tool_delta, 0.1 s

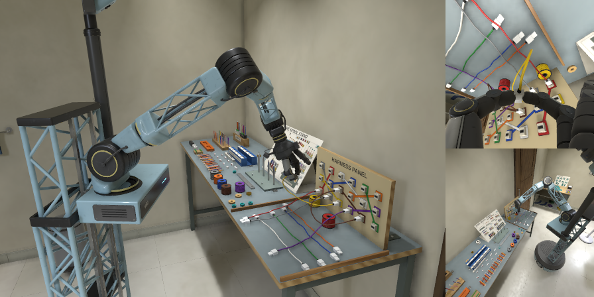R 306 548 1337, 38 91 -15, 45 -4 89, 11, tips 0 -20 157, 30 123 159, 0 15 160, -30 126 156. Base. Camera 719, -1 29 96, 100 4 0

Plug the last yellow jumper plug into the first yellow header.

R494526507483503465489t500510495i500503497m500481488r500500500 B500500500
